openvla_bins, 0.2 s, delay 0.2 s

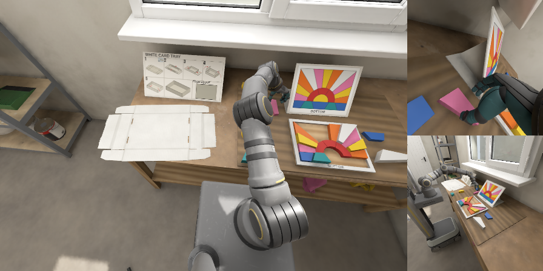R 359 -175 837, 0 51 86, 100 -5 3, 46, tips 13 10 105, 18 69 106, 4 68 105. Base. Camera 691, 0 -51 -86

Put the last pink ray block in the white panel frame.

128 129 128 128 128 128 146 128 128 128 128 128 128 128 128 128 128 128 128
